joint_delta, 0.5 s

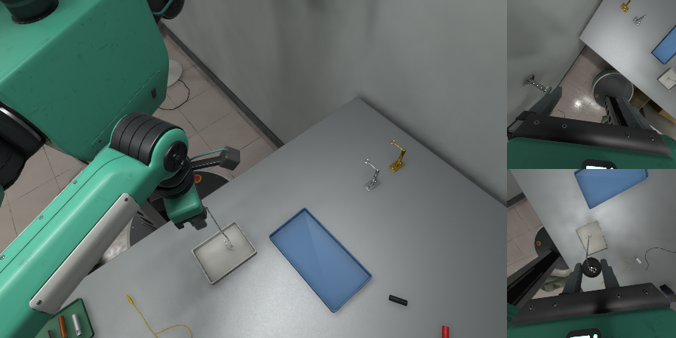R joints 105 43 -94 132 -78 87 -141, 397 -139 239, 0 0 -100, 76 -65 0, 35. L joints 2 127 16 120 131 -85 33, 402 376 402, 0 0 -100, 0 -100 0, 110. Torso joints 624. Camera 651 -267 744, -34 42 -84, 88 46 -12

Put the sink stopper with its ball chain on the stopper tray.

R386491394504311419523492 L502502503496504495498500 T495
